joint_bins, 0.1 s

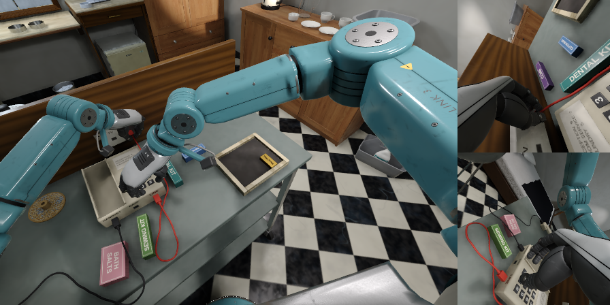R joints 99 12 -108 96 99 -32 -40, 419 94 140, 29 12 -95, -36 93 0, 29, tips 15 25 124, 24 69 125, 7 69 125. L joints 57 22 -46 73 42 -59 -27, 648 158 97, 32 24 -92, -61 79 -1, 11, tips 19 -38 125, 23 -56 124, 4 -74 125. Torso joints 352. Base. Camera 124 -22 555, 62 -16 -76, -26 -97 0

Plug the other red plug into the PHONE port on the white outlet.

128 128 128 128 128 128 128 78 128 128 128 128 128 128 128 128 128 128 128 128 128 128 128 128 0 128 128 128 128 128 128 128 128 128 128 128 128 128
